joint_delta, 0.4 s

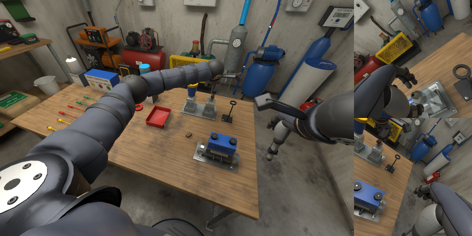R joints 110 40 -93 130 -109 88 -89, 445 -95 262, 0 0 -100, 100 0 0, 96, tips 15 -12 123, 21 106 124, 4 106 125, -13 107 122, -28 104 102. L joints 82 23 -81 66 49 -69 57, 732 148 151, 3 0 -100, -98 -17 -3, 43, tips 15 -19 124, 25 -76 125, 6 -76 125, -10 -41 60, -22 -41 54. Torso joints 692. Base. Camera 121 38 585, 61 33 -72, 47 -88 0

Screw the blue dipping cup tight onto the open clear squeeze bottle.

L500500500499500500500527t500514500i499487501m500486500r500501505l501501504
